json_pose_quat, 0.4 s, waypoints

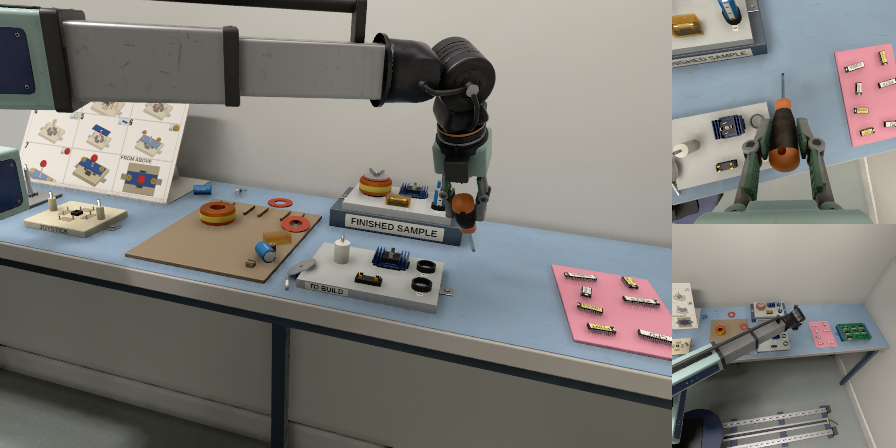R 751 439 140, 16 43 -89, 98 -16 10, 32. Base. Camera 734 -294 388, -23 90 -38, 96 27 6
{"arm": {"position": [0.751, 0.439, 0.140], "rotation": [0.110, -0.734, -0.638, -0.207], "gripper": 0.032}, "base": [0.000, 0.000, 0.000]}

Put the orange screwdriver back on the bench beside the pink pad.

{"arm": {"position": [0.815, 0.422, 0.078], "rotation": [0.285, -0.689, -0.535, -0.397], "gripper": 0.022}}
